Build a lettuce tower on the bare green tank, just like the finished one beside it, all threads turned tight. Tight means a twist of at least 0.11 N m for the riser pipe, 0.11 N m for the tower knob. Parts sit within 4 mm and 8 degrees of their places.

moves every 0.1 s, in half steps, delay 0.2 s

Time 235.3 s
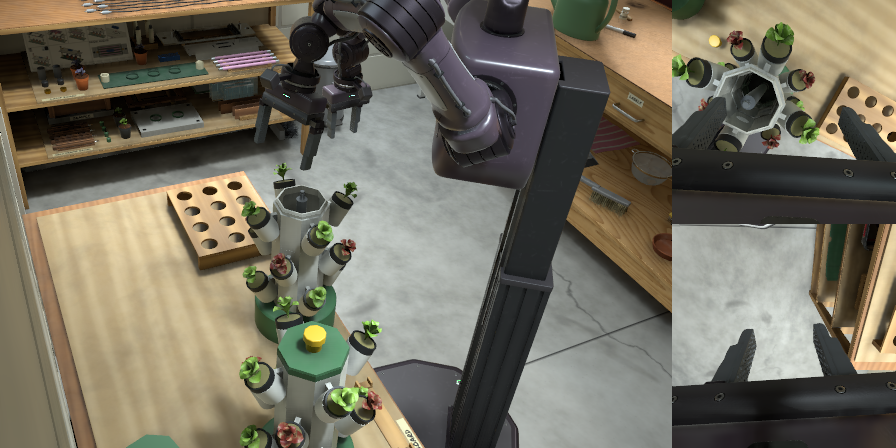C539 R526734636500600500413500451056e574634684 L487684533482597482429500571110e526593479

B502508451
B501507459
B501505469
B501503479
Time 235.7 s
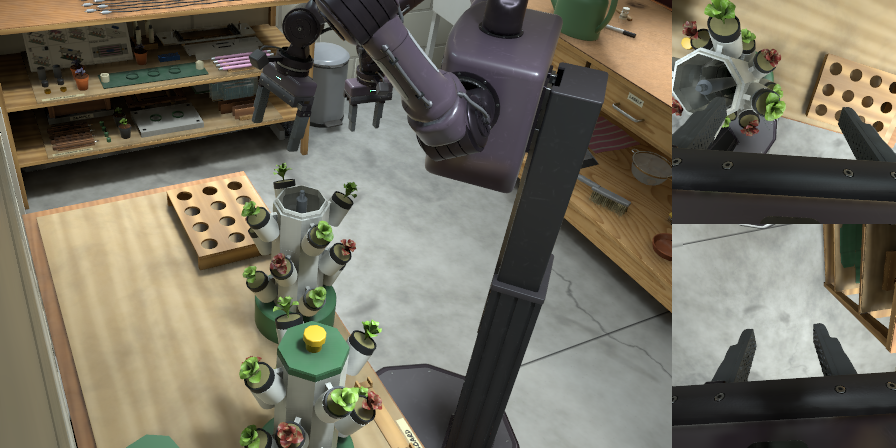C539 R538734643500600500406499466056e593634683 L484684547479597485441500581110e513593488

B500502490
hold
hold
hold
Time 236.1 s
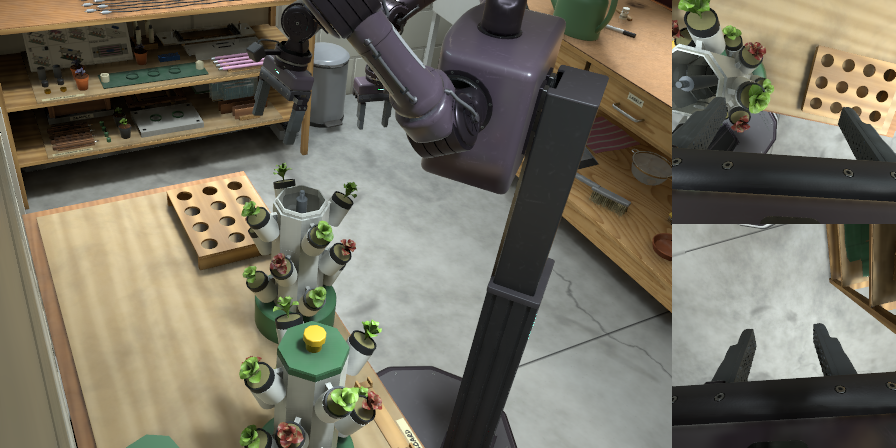C539 R542734645500600500405499469056e598634682 L483684551478597486445500583110e510593490

hold
hold
L474516487500510500500
L446534475502520499500
L429546465500524497500
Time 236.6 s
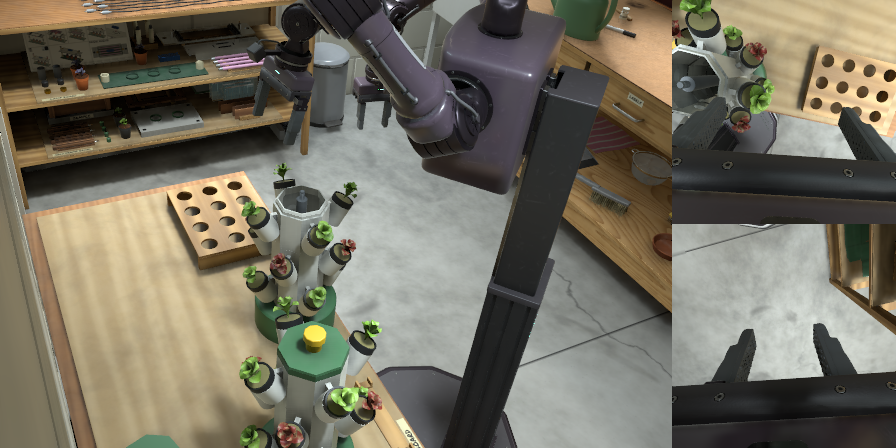C539 R542734644500600500405500469056e598634682 L483684551478597486446500584110e509594489

L420552459500528497500e469542473
L418556457502526499500e466552465
L422556452503522500500e466560463
L432556445501514502500e467570457
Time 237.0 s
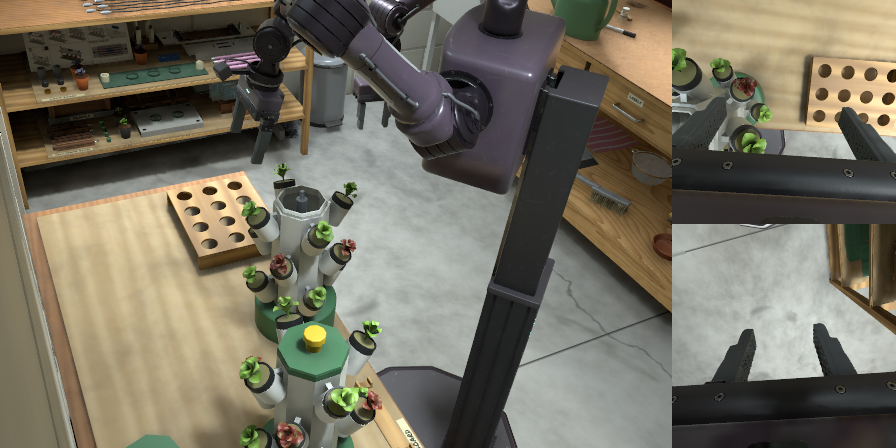C539 R541734644500600500405500469056e598634682 L466695543478597491463501593110e503603482

L442558435500506500500e475570454
L451560427498498501500e483566455
L459558421500490503500e492564457
L470558416500480503500e498568452
